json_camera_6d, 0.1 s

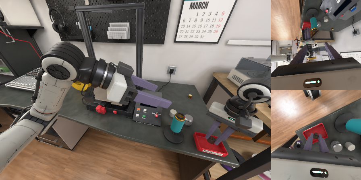R 344 216 408, 0 83 55, -67 -41 62, 23. L 78 16 302, 85 28 44, -24 -54 81, 80. Base. Camera 1200, 0 -83 -55
{"right": {"position": [0.344, 0.216, 0.408], "rotation": [-0.744, 0.367, -0.559, -0.668, -0.413, 0.619], "gripper": 0.023}, "left": {"position": [0.078, 0.016, 0.302], "rotation": [-0.465, 0.794, 0.391, -0.240, -0.538, 0.808], "gripper": 0.080}, "base": [0.000, 0.000, 0.000]}

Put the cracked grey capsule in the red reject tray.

{"right": {"position": [0.347, 0.236, 0.422], "rotation": [-0.744, 0.367, -0.559, -0.668, -0.413, 0.619], "gripper": 0.012}, "left": {"position": [0.078, 0.016, 0.302], "rotation": [-0.467, 0.793, 0.391, -0.239, -0.539, 0.808], "gripper": 0.080}, "base": [0.000, 0.000, 0.000]}
